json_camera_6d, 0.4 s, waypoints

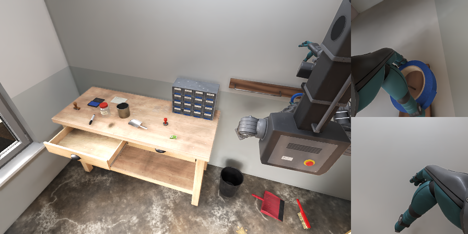R 842 -418 1275, -10 8 99, -9 -99 7, 96, tips 15 -12 123, 21 106 124, 4 106 125, -13 107 122. L 978 -131 1507, 30 -49 82, -87 21 44, 96, tips 16 18 120, 21 -105 124, 5 -101 125, -12 -96 123. Base. Camera 2045, 0 -77 -64
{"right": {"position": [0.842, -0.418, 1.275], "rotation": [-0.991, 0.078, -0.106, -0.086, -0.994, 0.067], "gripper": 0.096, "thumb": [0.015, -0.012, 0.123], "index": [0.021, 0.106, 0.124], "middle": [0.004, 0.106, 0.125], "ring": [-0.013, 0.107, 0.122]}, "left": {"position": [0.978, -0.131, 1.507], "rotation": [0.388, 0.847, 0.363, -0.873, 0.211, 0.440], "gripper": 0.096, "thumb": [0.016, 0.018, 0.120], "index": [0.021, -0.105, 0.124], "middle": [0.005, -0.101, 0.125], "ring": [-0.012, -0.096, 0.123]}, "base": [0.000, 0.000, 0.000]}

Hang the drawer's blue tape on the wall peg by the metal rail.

{"right": {"position": [0.842, -0.418, 1.275], "rotation": [-0.991, 0.079, -0.106, -0.086, -0.994, 0.068], "gripper": 0.096, "thumb": [0.015, -0.012, 0.123], "index": [0.021, 0.106, 0.124], "middle": [0.004, 0.106, 0.125], "ring": [-0.013, 0.107, 0.122]}, "left": {"position": [0.984, -0.141, 1.527], "rotation": [0.388, 0.848, 0.361, -0.872, 0.211, 0.441], "gripper": 0.091, "thumb": [0.012, 0.002, 0.123], "index": [0.021, -0.085, 0.128], "middle": [0.005, -0.086, 0.125], "ring": [-0.011, -0.092, 0.122]}, "base": [0.000, 0.000, 0.000]}
